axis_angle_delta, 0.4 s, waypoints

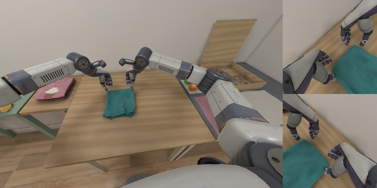R 621 -110 72, -18 19 -97, 97 17 -15, 41, tips 15 19 124, 21 75 125, 4 75 125, -12 75 122, -27 77 109. L 644 27 72, -23 -11 -97, -86 49 14, 41, tips 15 -19 124, 21 -75 125, 4 -75 125, -13 -75 122, -28 -77 109. Base. Head -18 46. Camera 127 -25 494, 66 -22 -72, -31 -95 0

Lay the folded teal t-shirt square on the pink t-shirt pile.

right position: 0.2 1.3 -4.0; rotation: 0.10 -0.83 -0.56 3.0; gripper: 4.2; thumb: 0.0 0.0 0.0; index: 0.0 0.1 0.0; middle: 0.0 0.0 0.0; ring: 0.0 0.0 0.0; little: 0.0 0.0 0.0
left position: -0.1 -1.2 -3.9; rotation: -0.29 -0.89 0.35 2.8; gripper: 4.2; thumb: 0.0 0.1 0.0; index: 0.0 -0.1 0.0; middle: 0.0 -0.1 0.0; ring: 0.0 -0.1 0.0; little: 0.0 -0.1 0.0
base: 0.0 0.0 0.0
head: 0.2 0.0
